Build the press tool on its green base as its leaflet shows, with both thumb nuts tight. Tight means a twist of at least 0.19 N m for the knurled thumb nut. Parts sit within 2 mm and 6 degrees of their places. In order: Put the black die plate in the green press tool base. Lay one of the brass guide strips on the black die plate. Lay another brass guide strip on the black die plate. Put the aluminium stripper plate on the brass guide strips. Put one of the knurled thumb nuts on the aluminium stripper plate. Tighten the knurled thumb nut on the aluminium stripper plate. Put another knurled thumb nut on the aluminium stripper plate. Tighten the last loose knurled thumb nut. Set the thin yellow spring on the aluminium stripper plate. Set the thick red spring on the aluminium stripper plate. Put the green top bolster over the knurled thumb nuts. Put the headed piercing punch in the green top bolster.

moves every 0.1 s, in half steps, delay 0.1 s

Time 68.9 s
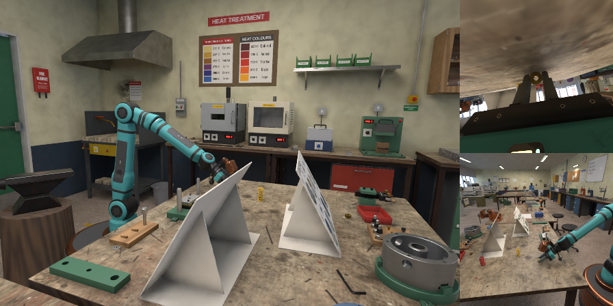C509 R512607596575559471536500593024

R497474499
R497464497501500502500
R495462498501500504500
R496468495503500507500
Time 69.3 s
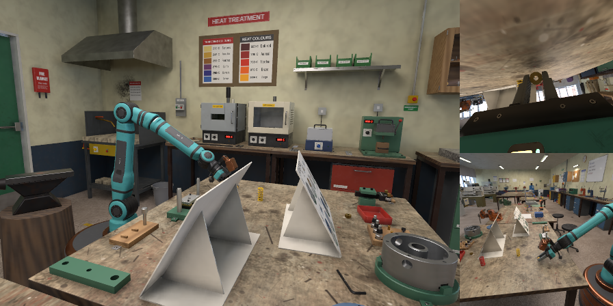C509 R512604596575559471536500593024

R493474494505498513500
R493480492508498521500
R489488489511496528500
R487494488514496536500
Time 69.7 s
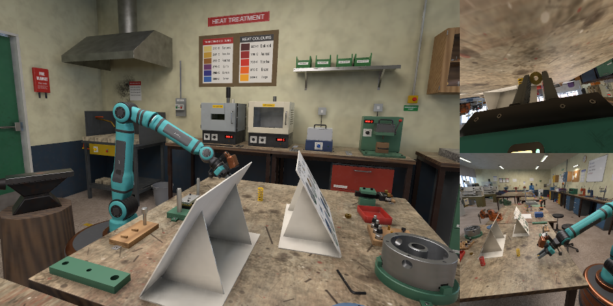C509 R511600594568568474535501594024

R484500487516496541500
R484502485516496543500
R483502483516496545500
R481502483516496545500
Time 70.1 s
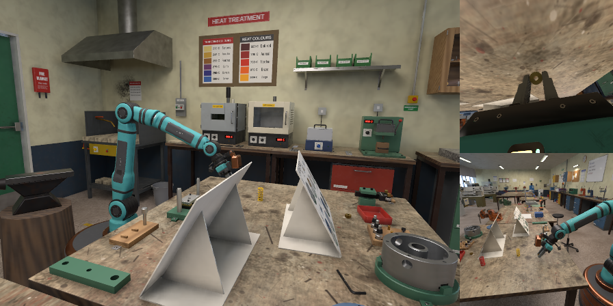C509 R509600591550584482533500594024

R481502483516496545500
R480502484515496545500
R479502482515496546500
R479500481515498546500
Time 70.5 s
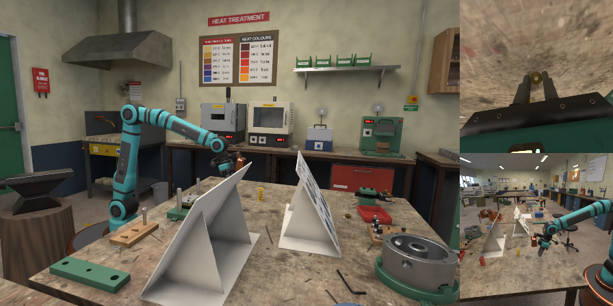C509 R506601589527596492530500595024

R479500481515498546500
R479498481512498545500
R480500481512496545500
R480498481512496546500
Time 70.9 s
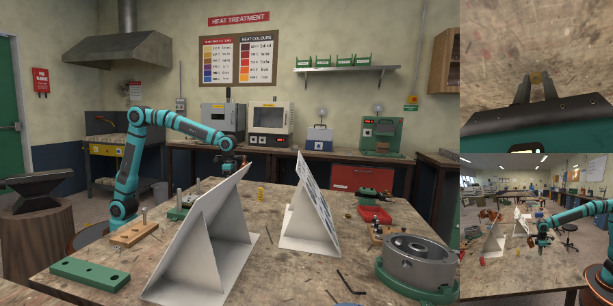C509 R503601586505600499529499596024

R480498481512496547500
R480502481511496547500
R480508481511498545500
R483522482509498541500
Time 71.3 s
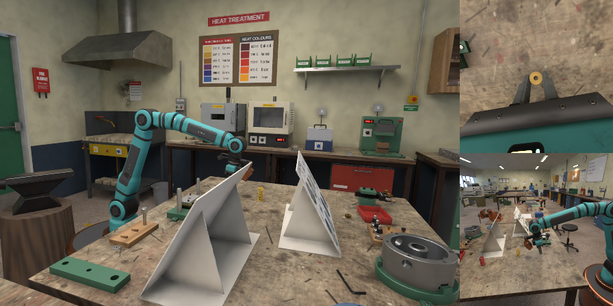C509 R500602583476597507526499597024

R486532485507498533500
R491532490
R495518495503500510500
hold
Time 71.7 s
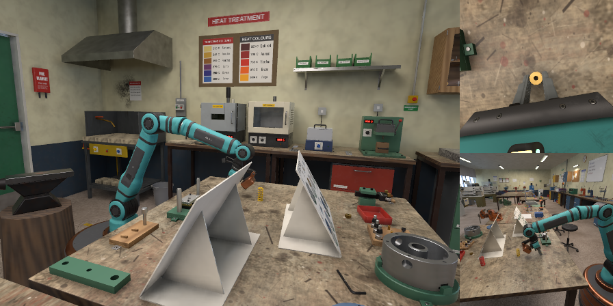C509 R498607581461592510525500597024

R498500501
hold
hold
hold
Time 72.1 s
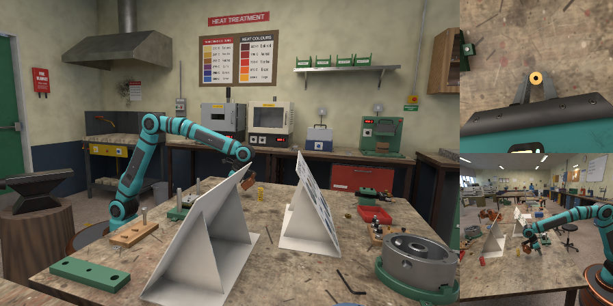C509 R498607581461592511526500597024

R498500499
R498502499
R498504499
R498504501
R500504500
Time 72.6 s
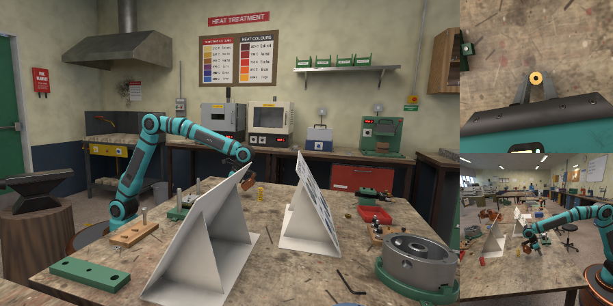C509 R498608581461592511526500597024

hold
R500502500
R498500501500500500511
hold
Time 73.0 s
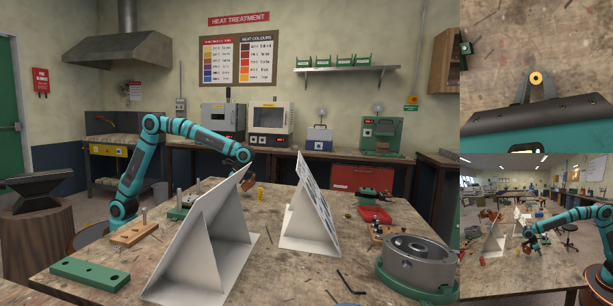C509 R498608581461591511526500597026

hold
hold
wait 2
R498496501498498494505
R500496500497496488500
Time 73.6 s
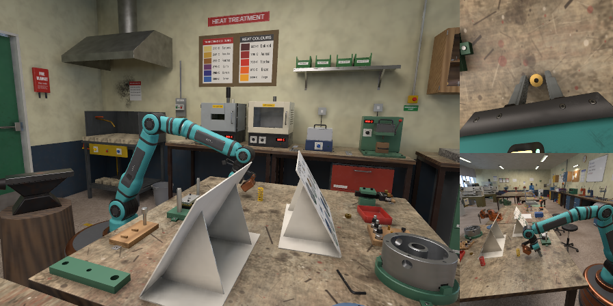C509 R498609581461591511526500597036

R500494500494492479500
R500494500493490473500
R500494500492488469500
R500496498492488467500
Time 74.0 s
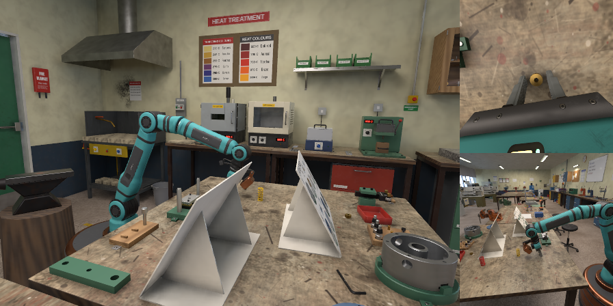C509 R498608581474596506520500598040

R502500498493488467500
R502500500494488467500
R502500500495488468500
R500500500496490474500
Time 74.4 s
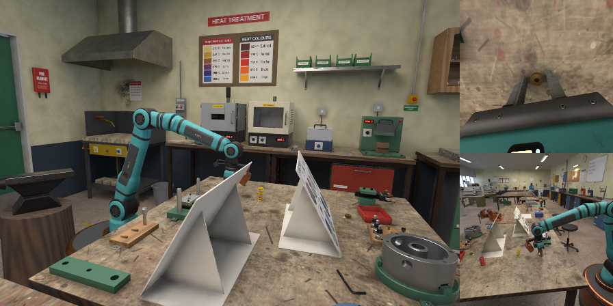C509 R499609580492600501513500599040

R500500500498494482500
R500500500499496490500
hold
hold
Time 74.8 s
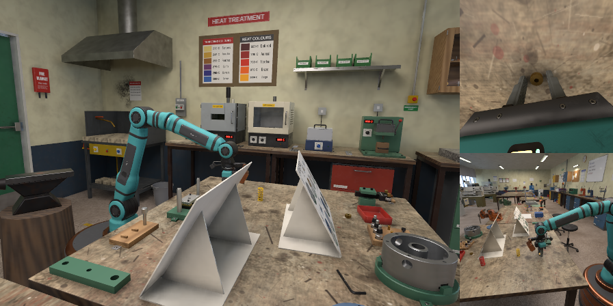C509 R499609580500600499510501599040

hold
R498498502500500500460
hold
hold
hold
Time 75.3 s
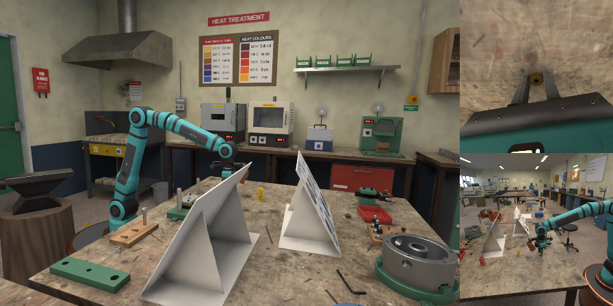C509 R499609580500600500510501599024

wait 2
R498482500
R498462498
R493430493500498500500
R486406481500494500500
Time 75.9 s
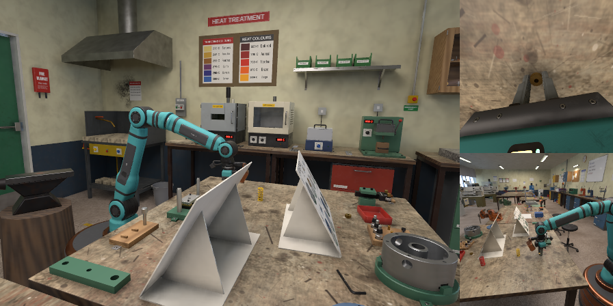C509 R499607580500600499510501599024

R474392462500486500500
R463390445500478500500
R453400425500470500500
R445412414500466500500
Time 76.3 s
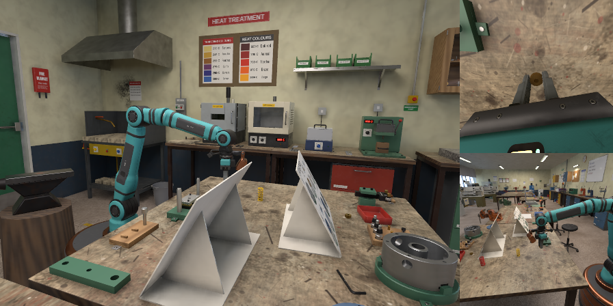C509 R495589574500600500501500600024

R439430403500462500500
R434442398500460500500
R430456393500458502500
R429468389498458502500
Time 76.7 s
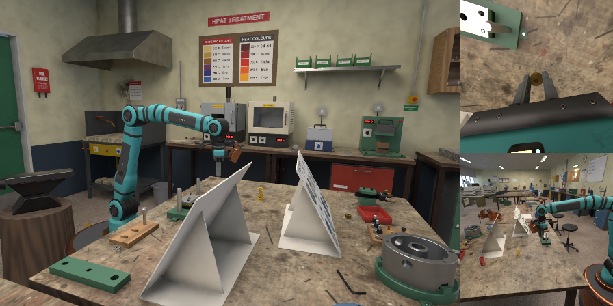C509 R486578560501600500482500598024

R427482389498458501500
R426496389498456499500
R427512388500456500500
R429530390500458500500
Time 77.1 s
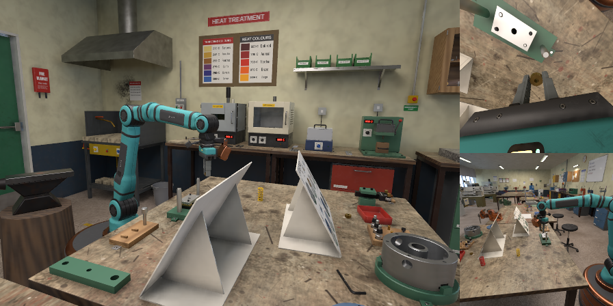C509 R473574538501600500455500589024

R434548396499460502500
R439562405497462501500
R452570426497470500500
R465570451499480502500
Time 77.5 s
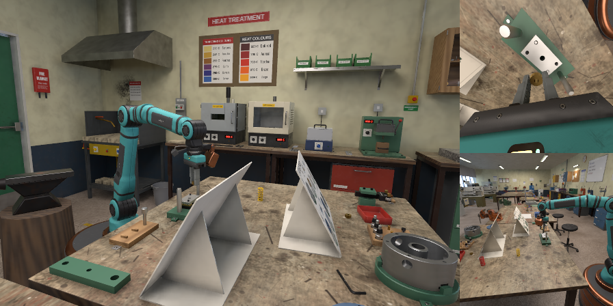C509 R462583521501600500435500576024

R482548476499490501500
R491526492
hold
R499500501
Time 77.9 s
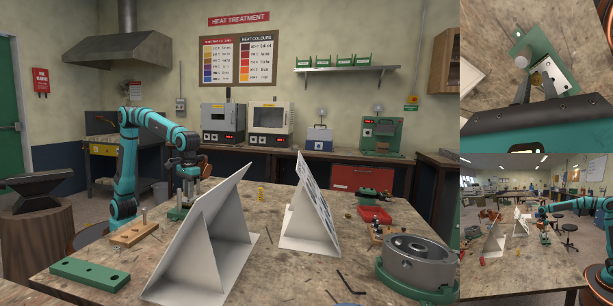C509 R459591516500600500430500572024

hold
hold
hold
hold
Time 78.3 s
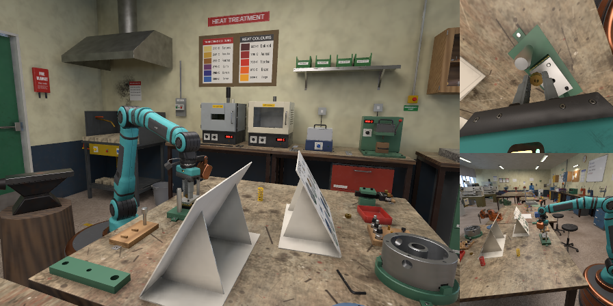C509 R459591515500600500430500572024

R500496506
hold
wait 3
R499502501
R499504501
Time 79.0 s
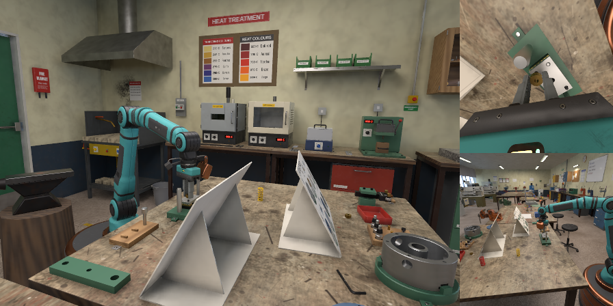C509 R459591516500600500430500572024

R500508503
R500508503
R499508504
R497506503
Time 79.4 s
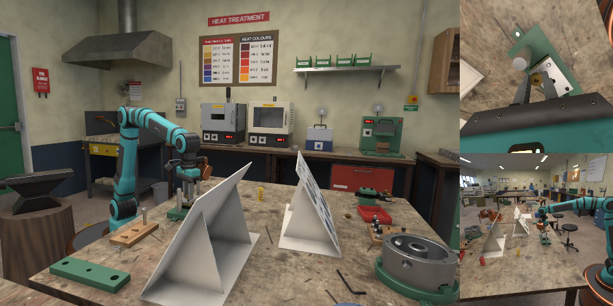C509 R459593516500600500430500572024

R499504501
R500502503
hold
hold
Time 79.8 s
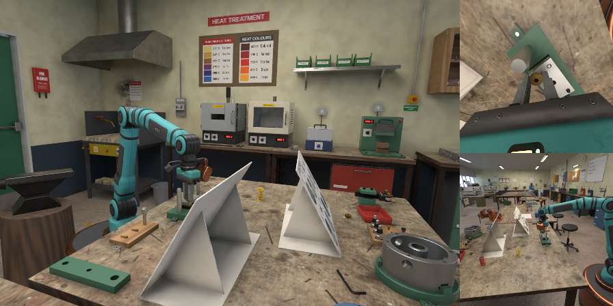C509 R459594516500600500430500572024

R500500503500544500500
R499500501500590500500
R499500501501628499500
R499500502501638498500
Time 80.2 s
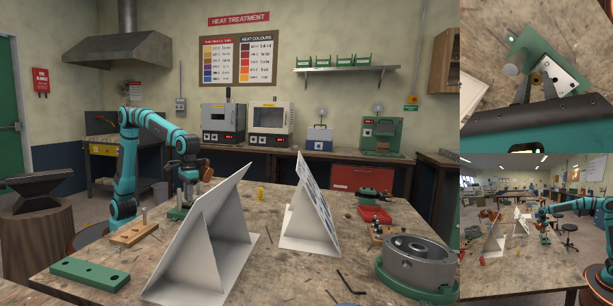C509 R459594516500600500463500593024

R499500502501640498500
R500500502500640500500
R500500502500640500500
R500500500500640500500
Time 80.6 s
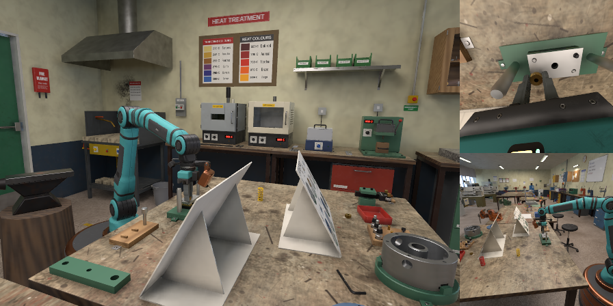C509 R459594516501600500542500591024

R498500501500640500500
R498500501500640500500
R499500501500642500500
R497500501500642500500
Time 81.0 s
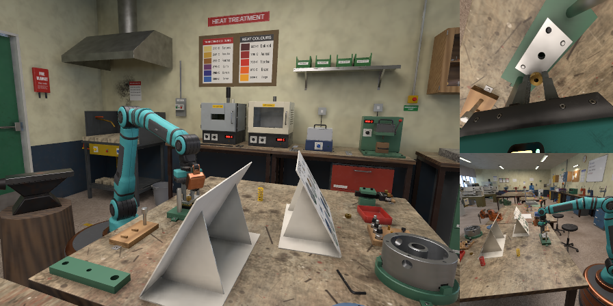C509 R459594516500600500595500531024

R497500501500640500500
R498500500500640500500
R498500500500640500500
R496500501500640500500
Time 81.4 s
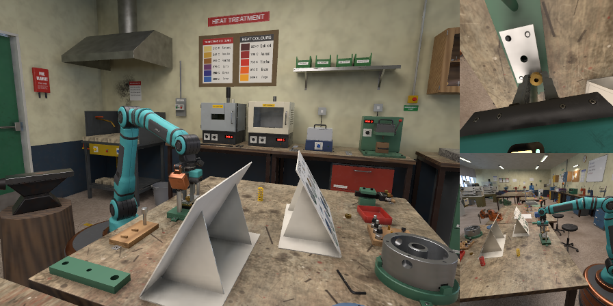C509 R459594516500600500592500461024

R496500502500640500500
R496500501500640500500
R496500502500642500500
R496500503500642500500
